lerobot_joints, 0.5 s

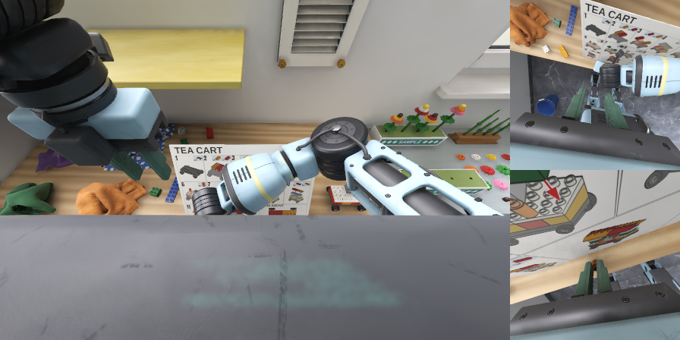R joints 90 -10 -116 94 -106 68 -62, 263 108 31, -1 0 -100, -13 -99 0, 8. L joints 125 45 -76 136 -59 98 96, 259 162 402, 0 0 -100, 0 -100 0, 35. Torso joints 491. Base. Head 0 57. Camera 119 0 621, 55 0 -84, 0 -100 0
{"right_j1.pos": 89.8, "right_j2.pos": -10.2, "right_j3.pos": -116.1, "right_j4.pos": 93.9, "right_j5.pos": -106.4, "right_j6.pos": 68.1, "right_j7.pos": -62.0, "right_grip.pos": 8, "left_j1.pos": 124.9, "left_j2.pos": 44.7, "left_j3.pos": -75.9, "left_j4.pos": 136.3, "left_j5.pos": -58.5, "left_j6.pos": 98.0, "left_j7.pos": 96.0, "left_grip.pos": 32, "t1.pos": 490.7, "forward.pos": 0.0, "left.pos": 0.0, "turn_left.pos": 0.0, "pan.pos": 0.0, "tilt.pos": 57.0}

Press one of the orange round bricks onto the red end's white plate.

{"right_j1.pos": 92.7, "right_j2.pos": -4.4, "right_j3.pos": -115.7, "right_j4.pos": 104.3, "right_j5.pos": -107.9, "right_j6.pos": 69.2, "right_j7.pos": -55.5, "right_grip.pos": 0, "left_j1.pos": 125.0, "left_j2.pos": 44.5, "left_j3.pos": -75.9, "left_j4.pos": 136.2, "left_j5.pos": -58.5, "left_j6.pos": 98.0, "left_j7.pos": 96.2, "left_grip.pos": 32, "t1.pos": 490.6, "forward.pos": 0.1, "left.pos": 0.0, "turn_left.pos": 0.0, "pan.pos": 0.1, "tilt.pos": 56.8}
